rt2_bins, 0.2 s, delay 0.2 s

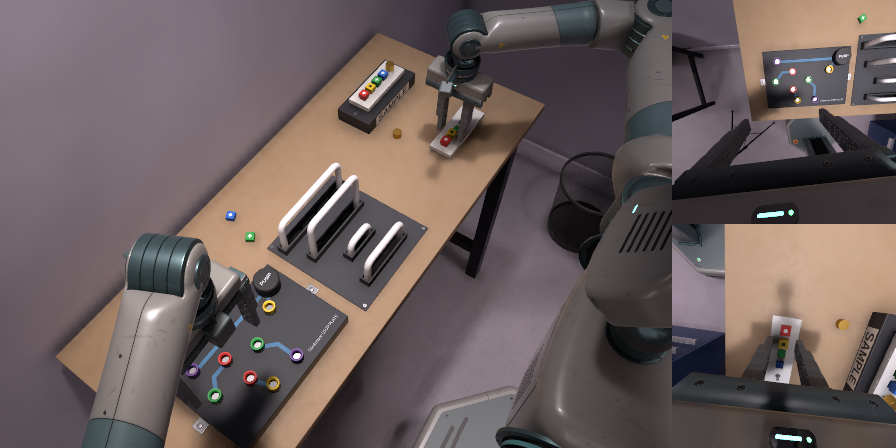R 477 -489 49, 0 0 -100, 100 -8 0, 41. L 511 237 266, 0 0 -100, 0 -100 0, 128. Base. Camera 179 386 1065, 32 -44 -84, -85 -52 -6

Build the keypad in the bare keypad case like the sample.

0 145 158 153 128 128 163 174 128 128 128 128 128 128 0 128 128 128
